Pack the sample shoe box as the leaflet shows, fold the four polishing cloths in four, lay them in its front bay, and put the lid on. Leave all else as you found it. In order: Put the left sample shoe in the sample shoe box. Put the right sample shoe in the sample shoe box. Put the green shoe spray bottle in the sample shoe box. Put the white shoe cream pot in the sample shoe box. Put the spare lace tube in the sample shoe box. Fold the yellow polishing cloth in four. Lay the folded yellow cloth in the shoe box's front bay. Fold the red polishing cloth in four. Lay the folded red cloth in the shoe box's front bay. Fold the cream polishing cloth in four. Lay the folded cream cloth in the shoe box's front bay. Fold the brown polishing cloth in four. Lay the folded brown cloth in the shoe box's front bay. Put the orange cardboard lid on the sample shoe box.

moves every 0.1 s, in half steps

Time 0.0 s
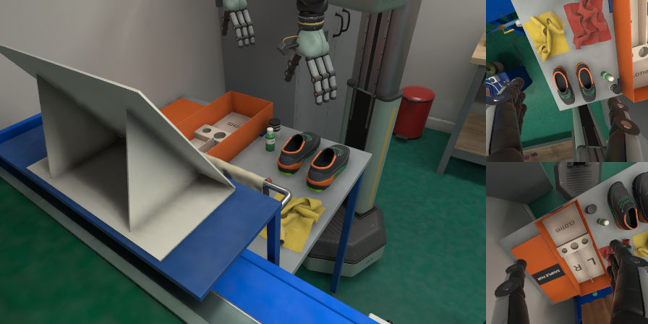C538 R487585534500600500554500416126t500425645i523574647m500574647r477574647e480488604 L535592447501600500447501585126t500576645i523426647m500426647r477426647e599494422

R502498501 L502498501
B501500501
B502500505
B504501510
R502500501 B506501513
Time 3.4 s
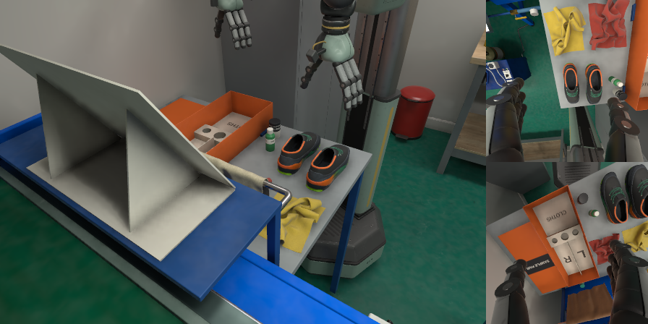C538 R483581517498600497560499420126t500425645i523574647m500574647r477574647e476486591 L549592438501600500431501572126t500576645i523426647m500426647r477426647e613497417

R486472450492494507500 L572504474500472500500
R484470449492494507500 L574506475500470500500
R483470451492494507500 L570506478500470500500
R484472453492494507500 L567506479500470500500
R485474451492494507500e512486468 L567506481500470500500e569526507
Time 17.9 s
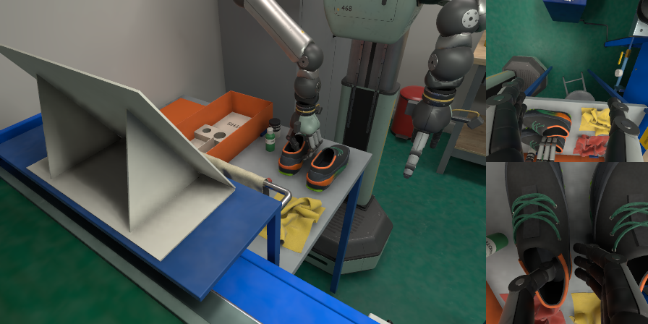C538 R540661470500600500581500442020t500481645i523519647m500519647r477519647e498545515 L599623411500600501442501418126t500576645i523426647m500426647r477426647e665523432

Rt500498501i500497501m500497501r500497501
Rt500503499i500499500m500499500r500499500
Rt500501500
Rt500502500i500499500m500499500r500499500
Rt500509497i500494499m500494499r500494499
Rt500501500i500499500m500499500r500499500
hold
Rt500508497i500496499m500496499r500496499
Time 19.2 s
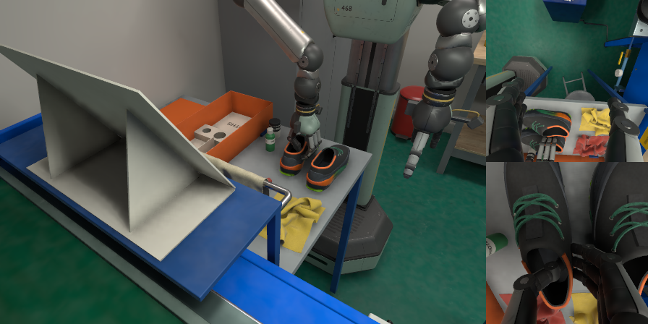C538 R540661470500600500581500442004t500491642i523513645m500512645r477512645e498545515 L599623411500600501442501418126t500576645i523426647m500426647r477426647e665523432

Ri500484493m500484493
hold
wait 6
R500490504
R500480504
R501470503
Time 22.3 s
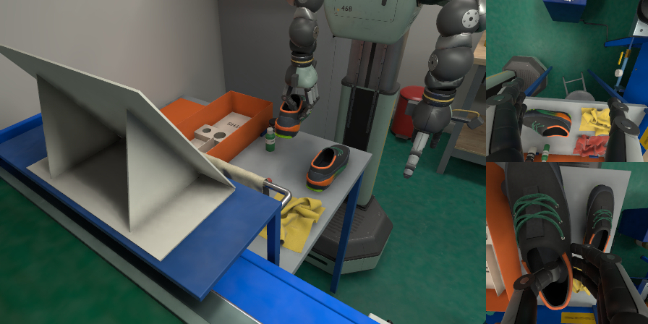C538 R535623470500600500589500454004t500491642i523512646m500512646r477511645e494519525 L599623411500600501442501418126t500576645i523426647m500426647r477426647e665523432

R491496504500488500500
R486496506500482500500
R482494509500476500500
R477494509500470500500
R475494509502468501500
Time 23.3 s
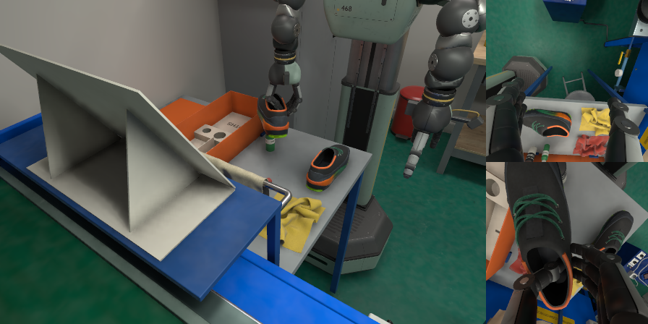C538 R523621473501600500600499506004t500491642i523512646m500512646r477511645e491515532 L599623411500600501442501418126t500576645i523426647m500426647r477426647e665523432

R473496508502468501500
R473496508502466501500
R473494508500466500500
R471496508499468502500
R471496508499468502500
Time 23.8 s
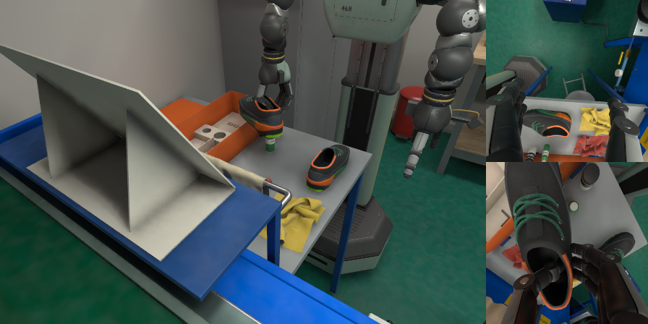C538 R515621474500600500593500537004t500491642i523512646m500512646r477511645e489513536 L599623411500600501442501418126t500576645i523426647m500426647r477426647e665523432

R470496509500468500500
R470496509500468500500
R471496508499466502500
R471496508499466502500e488510510
R471496508502468501500e486514509
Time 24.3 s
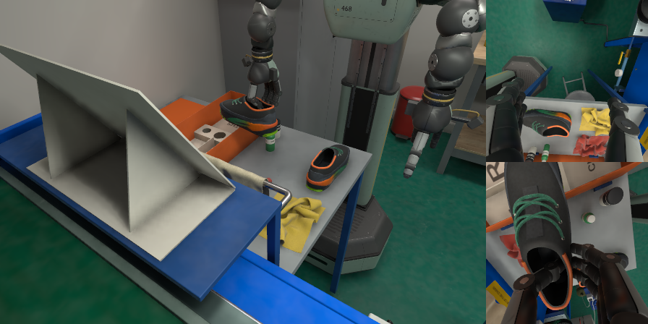C538 R507621476500600500577500564004t500491642i523512646m500512646r477511645e487512540 L599623411500600501442501418126t500576645i523426647m500426647r477426647e665523432

R470498509502468501500e489510508
R469498508499468502500e486514510
R469498507499468502500e488512510
R469498508500468500500e489512508
R469496508500466500500e488514510
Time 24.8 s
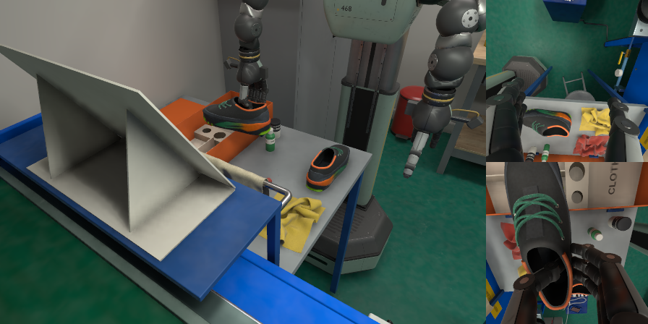C538 R498621477501600500553500585004t500491642i523512646m500512646r477511645e483516543 L599623411500600501442501418126t500576645i523426647m500426647r477426647e665523432

R469498508499466502500
R469498508499468502500
R468498506499468502500e494508503
R467498507501466503500e491516504
R466500509501468503500
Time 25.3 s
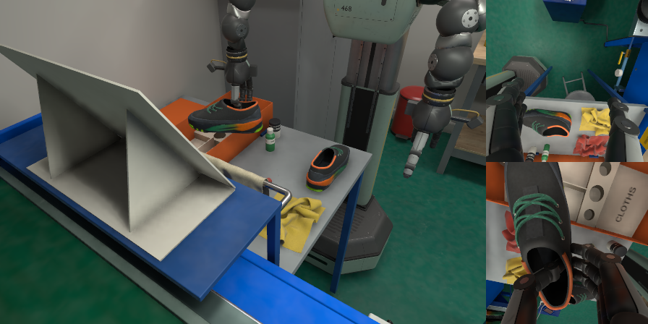C538 R489621478500600500523500597004t500491642i523512646m500512646r477511645e480518547 L599623411500600501442501418126t500576645i523426647m500426647r477426647e665523432

R465500507500468500500
R465498507500466500500e494508503
R465498507499468502500e490516506
R465500507499468502500
R465500507499466502500
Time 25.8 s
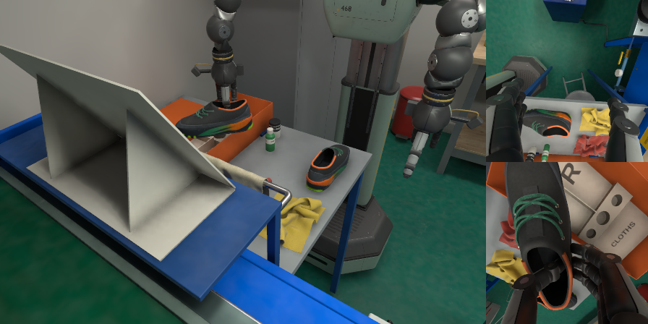C538 R479622480500600501492499600004t500491642i523512646m500512646r477511645e478520549 L599623411500600501442501418126t500576645i523426647m500426647r477426647e665523432

R468500506499466502500e496510500
R468500506499468502500e492518503
R465502507500468500500
R465502507500468500500t500524486
R466500505497466501500e498508499
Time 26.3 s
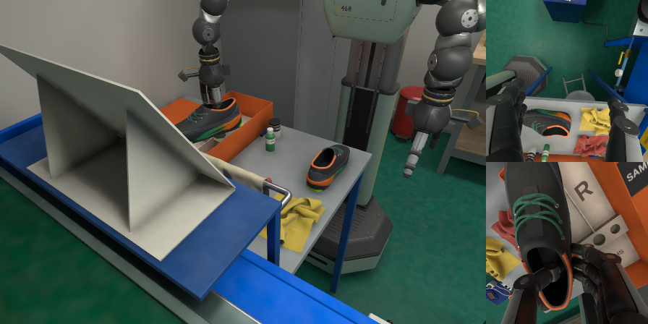C538 R469623481500600501461499592004t500491642i523512646m500512646r477511645e477522550 L599623411500600501442501418126t500576645i523426647m500426647r477426647e665523432

R468500506497466501500e495514502
R469504507500468504500e497516492
R469508507501468507500e503508486
R469514504501468507500e502510488
R470516502501468507500e498522486
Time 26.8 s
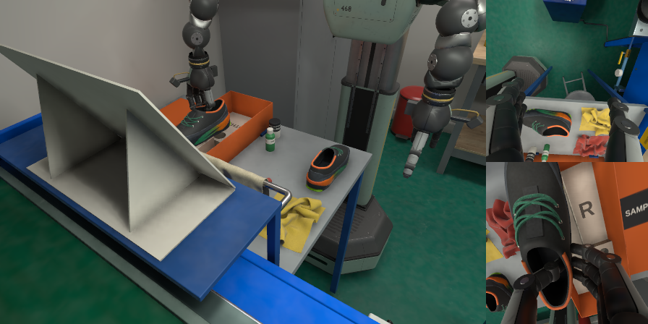C538 R460626481496600501435497576004t500491642i523512646m500512646r477511645e476524550 L599623411500600501442501418126t500576645i523426647m500426647r477426647e665523432

R473518504501470507500
R475516505502474505500
R480510503500480504500e499518488
R489508503498486504500e496522495
R495504504499494502500e497514496
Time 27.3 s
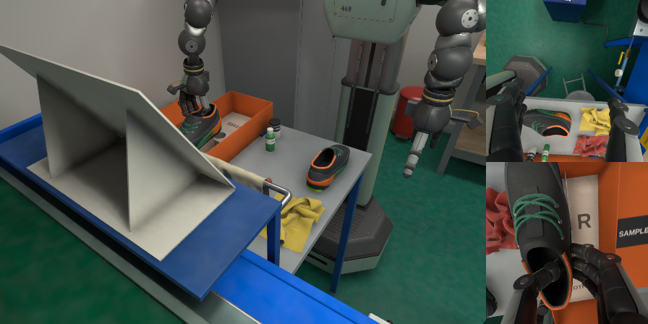C538 R454630482492600501421493562004t500491642i523512646m500512646r477511645e475529549 L599623411500600501442501418126t500576645i523426647m500426647r477426647e665523432

L501498503
R502496501
hold
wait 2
R504496502
hold
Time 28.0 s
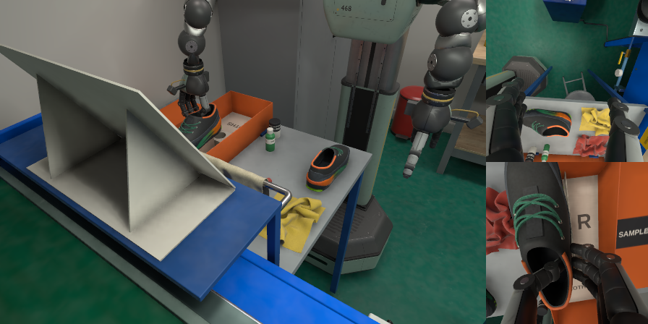C538 R454630482492600501421493561004t500491642i523512646m500512646r477511645e475529549 L599623411500600501442501418126t500576645i523426647m500426647r477426647e665523432

R504496502
hold
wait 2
R501502503
R502508505
R500516509
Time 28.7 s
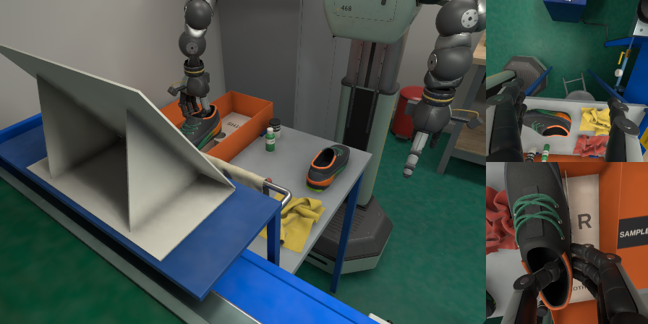C538 R455632482492600501421493561004t500491642i523512646m500512646r477511645e475530549 L599623411500600501442501418126t500576645i523426647m500426647r477426647e665523432

R499520511
R498524508i500482491m500483492
R500526504
R501528503
R502528501
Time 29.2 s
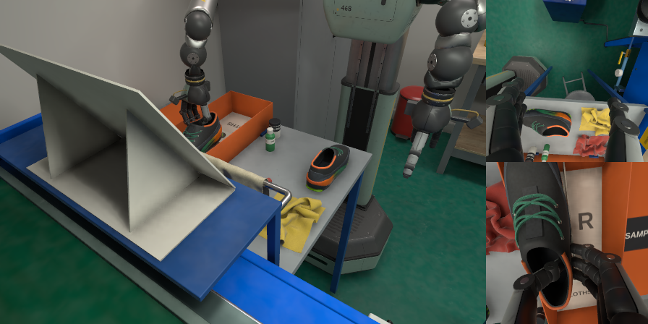C538 R454640483492600501421493561004t500491642i523512645m500512645r477511645e474534549 L599623411500600501442501418126t500576645i523426647m500426647r477426647e665523432

R502528501
R501528503e497534496
R501526503e496534498
R503524504
R501516503
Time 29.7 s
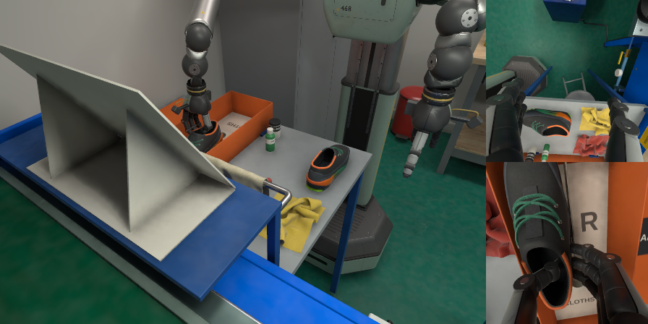C538 R454647483492600501421493561004t500491642i523512645m500512645r477511645e474540548 L599623411500600501442501418126t500576645i523426647m500426647r477426647e665523432

R501512503
hold
hold
hold
R501498503
R501502503
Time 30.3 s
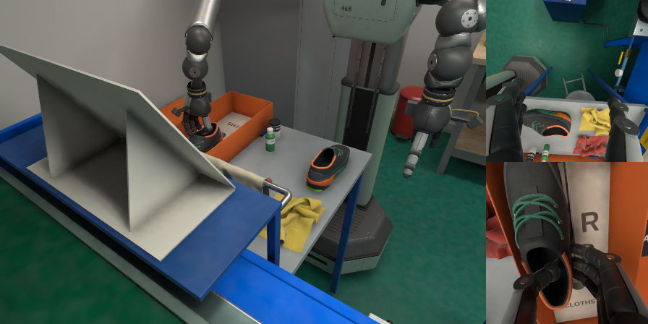C538 R454649483492600501421493561004t500491642i523512645m500512645r477511645e474542547 L599623411500600501442501418126t500576645i523426647m500426647r477426647e665523432

R503504504
R504506502
R502508501t500523487
R501508503
R501508503
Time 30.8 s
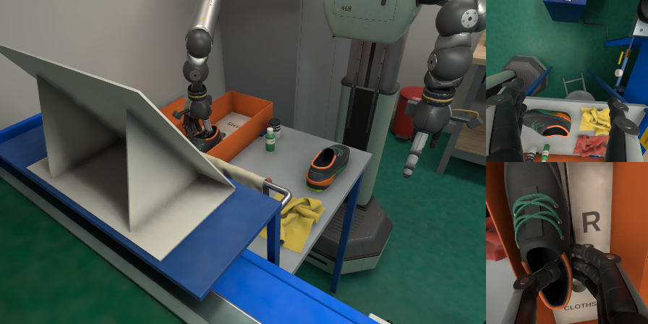C538 R454651483492600501421493561004t500491643i523512645m500512645r477511645e474543547 L599623411500600501442501418126t500576645i523426647m500426647r477426647e665523432

R501508503
R502508501
R502508501
R501508503
R501508503
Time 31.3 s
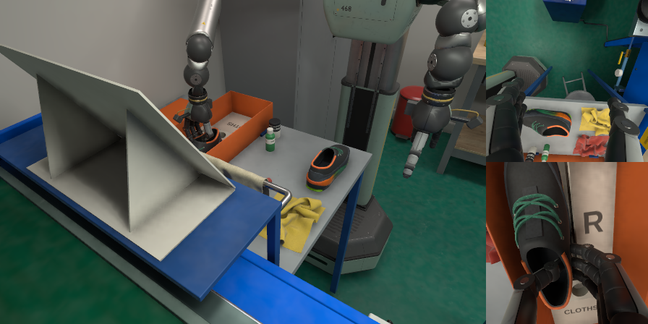C538 R454655483492600501421493561004t500491643i523512645m500512645r477511645e474545546 L599623411500600501442501418126t500576645i523426647m500426647r477426647e665523432

R501508503497498501500
R501508503
R503508504498500499500
R504508502
R502508501
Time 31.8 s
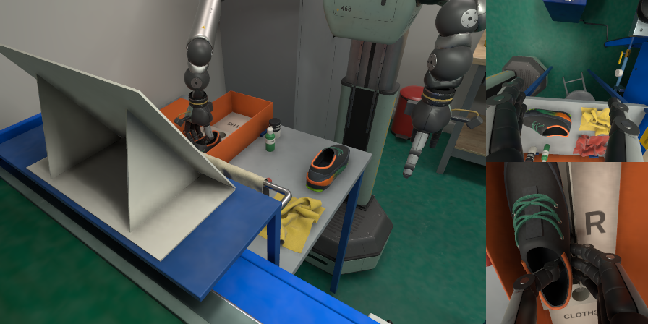C538 R454658483492600500421494561004t500491643i523512645m500512645r477511645e474547546 L599623411500600501442501418126t500576645i523426647m500426647r477426647e665523432

R502508501
R501508503
R501508503
R501506503
R501496503
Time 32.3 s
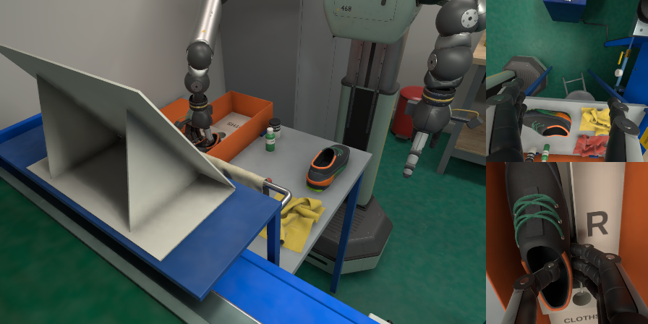C538 R454660483492600500421494561004t500491643i523512645m500512645r477511645e474548545 L599623411500600501442501418126t500576645i523426647m500426647r477426647e665523432

hold
hold
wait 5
Rt500522488i500483492m500484493r500488495
Rt500520490i500485493m500485493r500489496
R502498501t500515493i500488495m500489495r500492497
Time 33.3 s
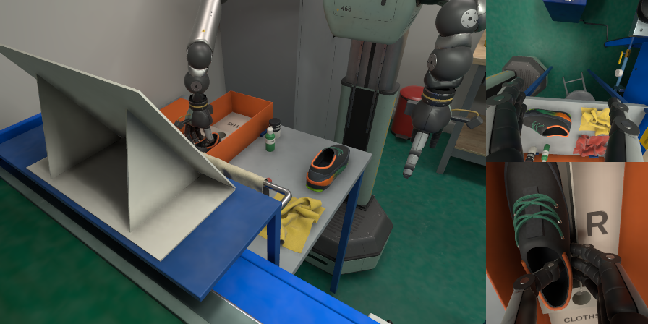C538 R454660483493600500421494561004t500490643i523512645m500512645r477511645e474548546 L599623411500600501442501418126t500576645i523426647m500426647r477426647e665523432

Rt500506497i500495498m500496498r500497499
Rt500500499i500500499m500501500r500499500
R503498504t500500499i500501500r500501500
Rt500500499
Rt500500499i500501500m500501500r500501500
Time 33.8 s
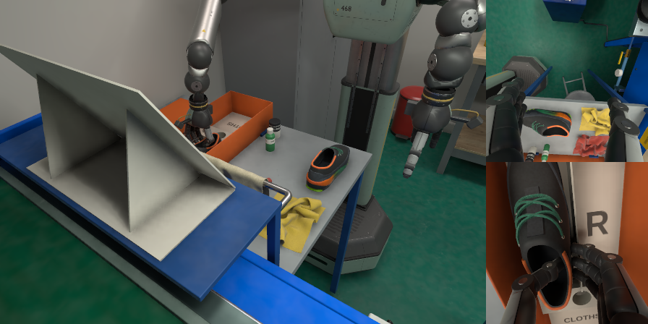C538 R454660483492600500421494561008t500488643i523514646m500514646r477513646e474548546 L599623411500600501442501418126t500576645i523426647m500426647r477426647e665523432

Rt500499500
Rt500497500i500503500m500503500r500504500
Rr500503500
Rt500497501
Rt500496501r500502500
Rt500494502i500503501m500504501r500504501
Rt500494502i500503501r500504501
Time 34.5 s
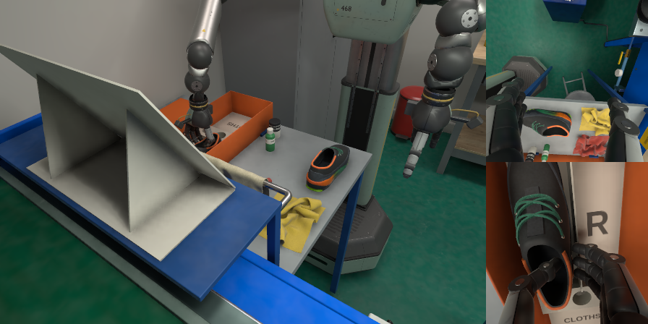C538 R454660483492600500421494561018t500482644i523518646m500518646r477518646e474548546 L599623411500600501442501418126t500576645i523426647m500426647r477426647e665523432

Rt500495501
Rm500501500
Rt500497500i500502500m500502500r500502500
Rt500497500i500502500
Rt500497500
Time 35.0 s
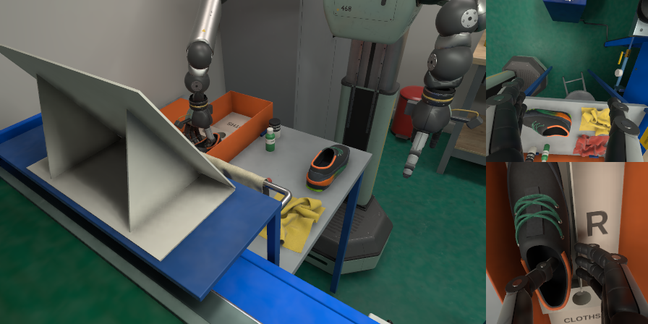C538 R454660483492600500421494561026t500478645i523521647m500521647r477521646e474548546 L599623411500600501442501418126t500576645i523426647m500426647r477426647e665523432

hold
Rt500498501
hold
hold
R502484501t500499500
R502468501
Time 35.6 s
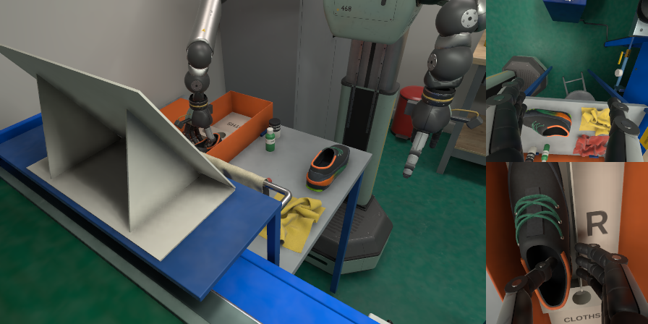C538 R454659483493600500421494561028t500476645i523521647m500521647r477521647e474547546 L599623411500600501442501418126t500576645i523426647m500426647r477426647e665523432

R502452501502500501500t500501500
R504442502
R509432500501500498500
R519428499501500494500
R537430494500500491500
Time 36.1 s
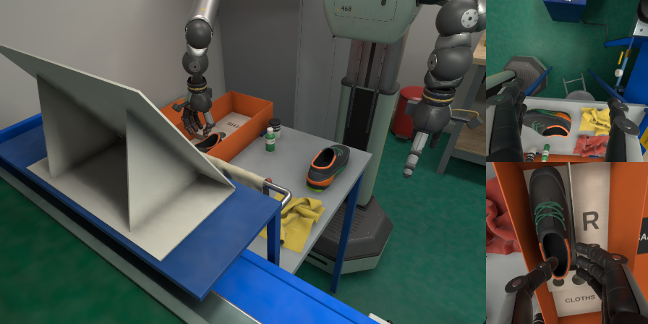C538 R456643482494600501421495561027t500477645i523521647m500521647r477521647e474539549 L599623411500600501442501418126t500576645i523426647m500426647r477426647e665523432

R552436491499500493500
R560452489499500493500
R560474489501498494500
R564490486
R566498487
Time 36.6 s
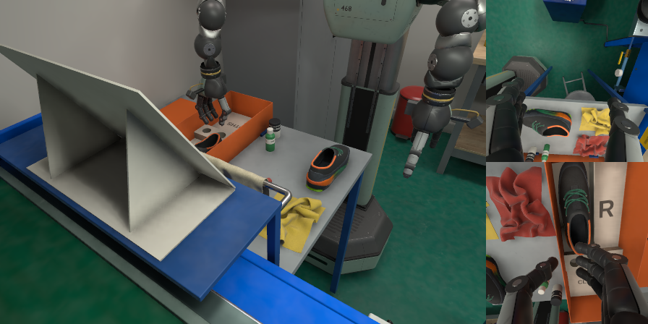C538 R472632479499600500420499560027t500477645i523521647m500521647r477521647e475533548 L599623411500600501442501418126t500576645i523426647m500426647r477426647e665523432

R571500485
R574498484
R576498483500498500500
R579500483
R579500483e522498462
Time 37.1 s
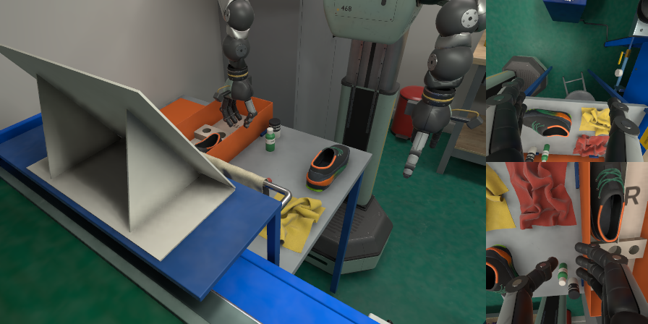C538 R492632473499600501420499560027t500477645i523521647m500521647r477521647e478534541 L599623411500600501442501418126t500576645i523426647m500426647r477426647e665523432

R582498482e529486457
R582498482e533484454
R582500482500498500500e536488453
R581502484
R579500483
